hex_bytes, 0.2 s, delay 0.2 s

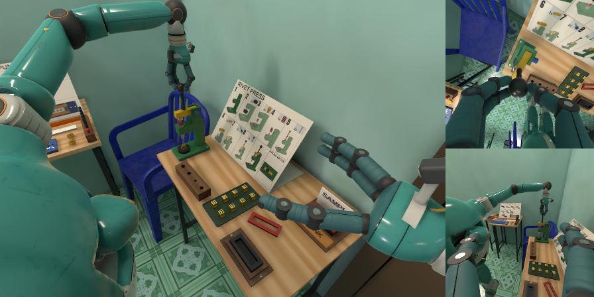R 110 218 218, -71 7 70, 70 -3 71, 126, tips 0 -75 146, 12 74 147, -12 74 147. L -151 355 796, -2 100 -1, 83 1 -55, 24, tips 0 21 145, 12 -21 146, -12 -21 146. Base. Camera 670, 0 63 77, 100 0 0

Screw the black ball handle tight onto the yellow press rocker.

8008008008008008000008008008008008008008008008007F27FA7F8800800CD7EE5800800800800800800800800800800800800
